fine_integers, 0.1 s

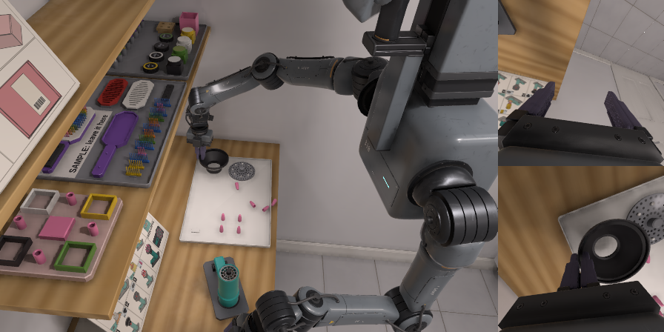R 519 -567 84, 0 -1 -100, -95 32 0, 9. L 478 301 204, 47 6 -88, -2 100 6, 94. Base. Camera 514 698 1175, -11 -73 -67, -99 12 4
51880,-56674,8394,18336,-25452,67,851,47846,30112,20361,-17,26451,850,9400,0,0,0

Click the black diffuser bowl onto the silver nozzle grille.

50846,-52699,11327,18445,-25367,42,0,47838,30108,20374,-19,26451,856,9400,-7,-6,-1
